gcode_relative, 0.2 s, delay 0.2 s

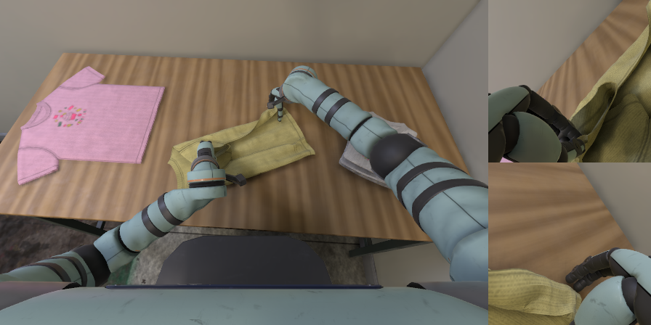R 617 -111 19, -8 -1 -100, 96 26 -8, 67, tips 13 -1 105, 18 79 105, 4 79 106. L 407 102 51, 26 10 -96, -93 -22 -28, 0, tips 13 -38 102, 15 -48 105, 3 -45 103. Base. Head 0 58. Camera 97 0 609, 47 0 -88, 0 -100 0

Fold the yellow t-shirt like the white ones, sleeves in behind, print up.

T1 G91 G1 X-3.7 Y-2.7 Z0.3 A0.0 B0.0 C0.0 S57.9
T1 M100 (index) 0.0 -1.7 0.0
T1 M100 (middle) 0.0 -1.9 0.0
T2 G91 G1 X0.0 Y0.0 Z0.0 A0.0 B0.0 C0.0 S0.2
